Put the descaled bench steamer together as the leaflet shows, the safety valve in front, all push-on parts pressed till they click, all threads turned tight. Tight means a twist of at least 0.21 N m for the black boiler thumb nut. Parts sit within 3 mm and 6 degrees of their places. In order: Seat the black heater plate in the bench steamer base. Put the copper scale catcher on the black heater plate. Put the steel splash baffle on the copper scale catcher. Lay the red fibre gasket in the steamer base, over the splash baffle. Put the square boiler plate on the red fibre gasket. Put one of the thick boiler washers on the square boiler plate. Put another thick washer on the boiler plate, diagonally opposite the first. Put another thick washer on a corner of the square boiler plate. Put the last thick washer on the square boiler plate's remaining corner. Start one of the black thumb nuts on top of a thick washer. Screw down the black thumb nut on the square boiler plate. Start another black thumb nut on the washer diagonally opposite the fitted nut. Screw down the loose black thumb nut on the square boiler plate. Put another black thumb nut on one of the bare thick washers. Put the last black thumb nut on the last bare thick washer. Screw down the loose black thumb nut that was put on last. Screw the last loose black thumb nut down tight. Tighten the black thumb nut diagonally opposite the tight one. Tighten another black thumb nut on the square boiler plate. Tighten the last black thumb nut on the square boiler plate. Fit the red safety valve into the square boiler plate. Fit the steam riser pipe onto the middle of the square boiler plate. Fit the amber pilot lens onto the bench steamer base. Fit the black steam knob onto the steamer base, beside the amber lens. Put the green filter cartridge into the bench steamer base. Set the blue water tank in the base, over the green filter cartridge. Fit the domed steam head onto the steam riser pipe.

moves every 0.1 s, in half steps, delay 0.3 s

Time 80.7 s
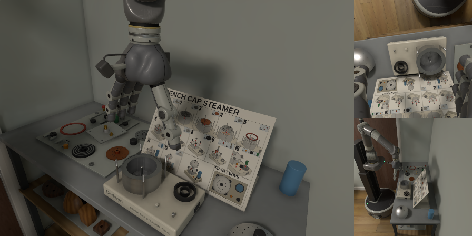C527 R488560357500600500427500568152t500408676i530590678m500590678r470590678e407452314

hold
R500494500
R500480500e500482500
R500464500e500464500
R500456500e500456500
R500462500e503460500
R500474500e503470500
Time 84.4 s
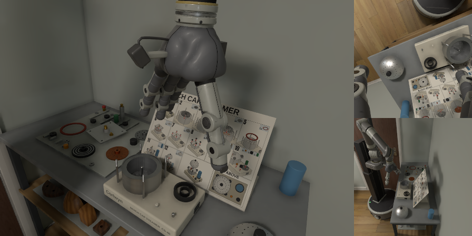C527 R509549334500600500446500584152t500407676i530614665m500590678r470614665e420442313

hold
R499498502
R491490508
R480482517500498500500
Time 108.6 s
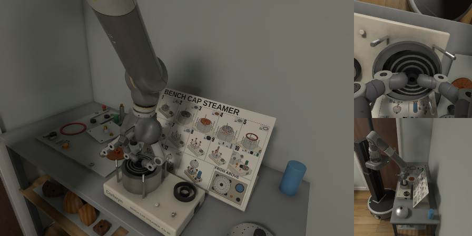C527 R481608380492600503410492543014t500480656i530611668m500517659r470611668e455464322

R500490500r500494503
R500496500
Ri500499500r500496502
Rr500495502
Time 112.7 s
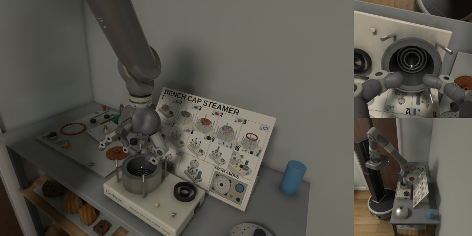C527 R481599382500600500409500542030t500472658i530625657m500525660r470625657e447456326

R436514592502480501500
R436526592502480501500
R440540588500480500500
R445552582500482500500
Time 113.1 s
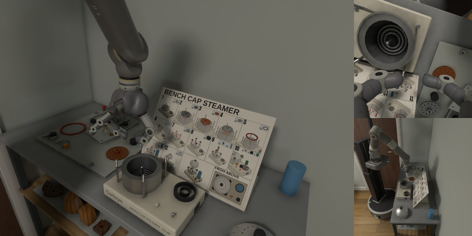C527 R469597400500600500404500530030t500472658i530625657m500525660r470625657e448457337

R455560567502486501500
R465562552503490500500
R477562533503492500500
R486556519
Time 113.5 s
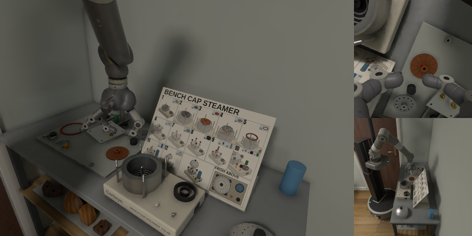C527 R456606419499600499401500516030t500472658i530625657m500525660r470625657e452466354

R493546508501498498500
R497532503
R499516502
hold
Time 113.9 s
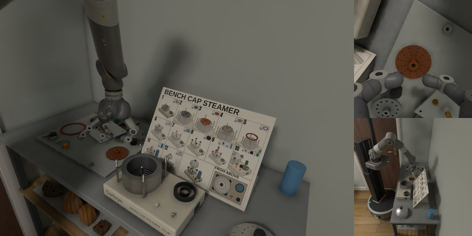C527 R452620426499600500401499511030t500472658i530625657m500525660r470625657e455474364

R501500498
hold
hold
hold
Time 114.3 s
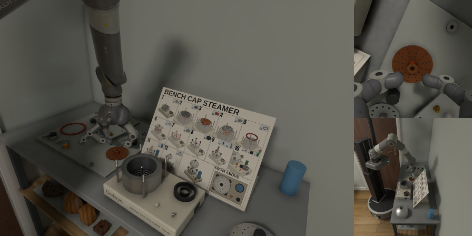C527 R452623426500600500401500511030t500472658i530625657m500525660r470625657e455475366

R500510500
R500520500
R500524500
R498522499
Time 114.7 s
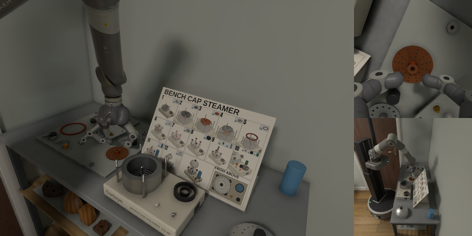C527 R452623426500600500401500511030t500472658i530625657m500525660r470625657e455475366

R498520499e512518505
R500518500e510516504
R500518500e505512507
R500516500e503512508
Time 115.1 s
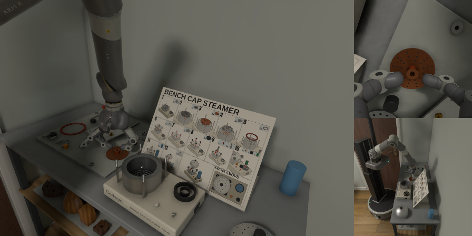C527 R451629426500600500401500511030t500472658i530625657m500525660r470625657e457479368

R500512500e502508507
R500510500e500506506
Re500504503
Rm500501501
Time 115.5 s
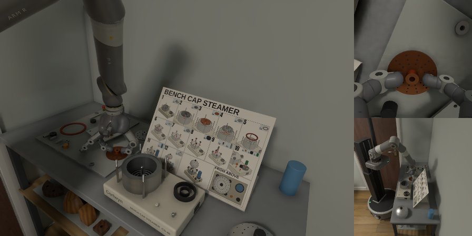C527 R452632426500600500401500511029t500472658i530625657m500525659r470625657e458482370

hold
Rm500501502
Rt500503501m500497502
Rt500504501m500496501
R500506500t500504501m500496501
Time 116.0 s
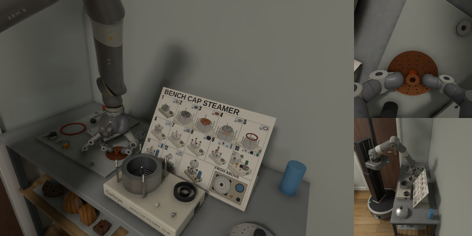C527 R452632426500600500401500511029t500472657i530625657m500525659r470625657e458482370

Rt500504501m500496501
Rm500496501
Rm500496501
Rt500503500m500501500
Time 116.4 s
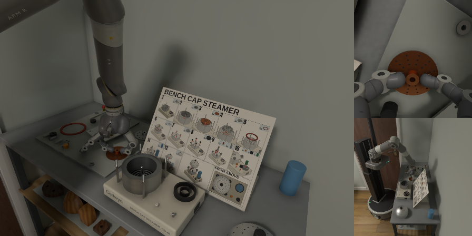C527 R452632426500600500401500511021t500476657i530625657m500521659r470625657e458482370

Rt500505497i500497503m500490495r500498501
Rt500512493i500494505m500479488r500495504
Rt500517490i500493506m500471482r500493506
Rt500516491i500492506m500473483r500492506
R500498500t500517491i500492506m500472483r500492506
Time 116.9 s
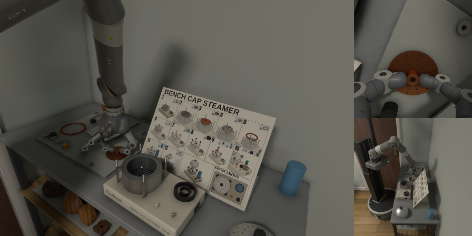C527 R452632426500600500401500511015t500479656i530622659m500518658r470622659e458482370

R500492500i500492506r500492506
R500484500i500492505r500492505
R500480500i500492505m500472482r500492505
R500478500i500492505r500492505
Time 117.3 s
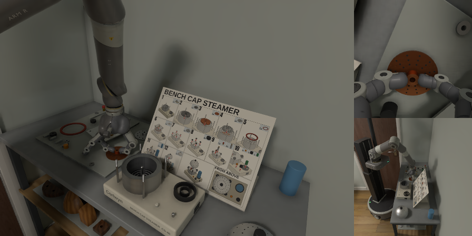C527 R452632426500600500401500511014t500479657i530613666m500517659r470613666e458482369

R498480499i500492505r500492505
R500486500i500492504r500492504
R500492500
Ri500495502r500497501
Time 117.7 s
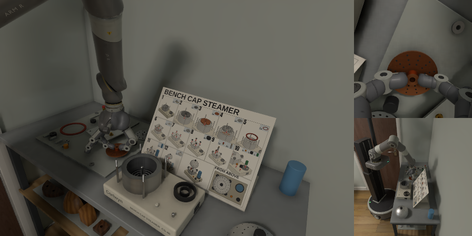C527 R452627426500600500401500511014t500479657i530603673m500517659r470603673e457479367

Ri500496502r500496501
hold
hold
R500486500
R501468498
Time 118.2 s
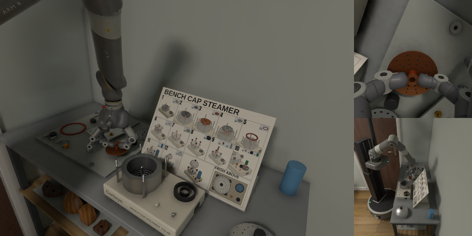C527 R452626426500600500401500511014t500479657i530595676m500517659r470594676e457478367

R505452491
R510442485499504502500
R519432475499506502500
R527428460500508500500
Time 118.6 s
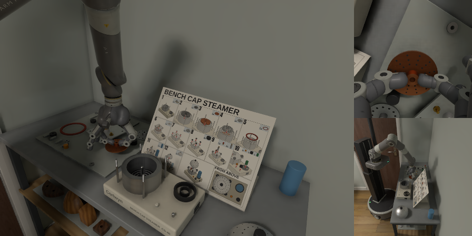C527 R452620425500600500401500511014t500479657i530594677m500517659r470594676e455474363

R540428442500514500500
R549432428499518502500
R558442418499520502500
R560454412499520502500
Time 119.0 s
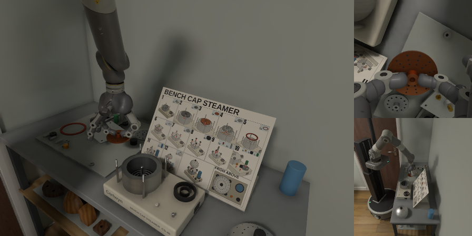C527 R458605417500600500402500518014t500479657i530594677m500517659r470594676e451463350

R563468409499520502500
R561484408499520502500
R556502417500520500500e499498449
R547518430500516500500e511508462
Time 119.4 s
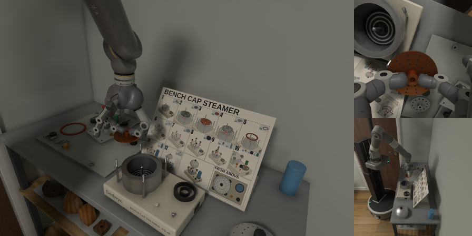C527 R471594398500600500405500532014t500479657i530594677m500517659r470594676e445455333

R536532449497512500500e520516480
R523542470498508499500e524520497
R510540485
R502530494
